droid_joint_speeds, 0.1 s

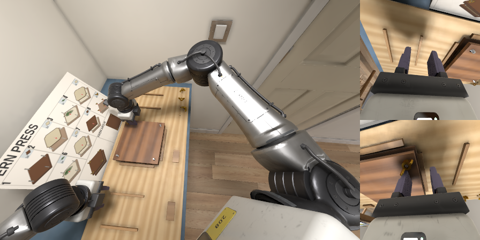R joints 96 16 -114 80 100 -70 17, 583 -57 80, 0 0 -100, 70 -71 0, 43. L joints 93 52 -103 135 84 -81 129, 364 193 113, 0 0 -100, 71 -71 0, 40. Torso joints 295. Base. Camera 210 -42 606, 36 -31 -88, -65 -76 0

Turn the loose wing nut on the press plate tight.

[-0.02, -0.39, -0.05, -0.56, 0.19, -0.01, -0.31, 0.53, 0.01, 0.01, 0.00, -0.02, 0.01, 0.00, -0.03, 0.57, 0.000, 0.000, 0.000, 0.00]
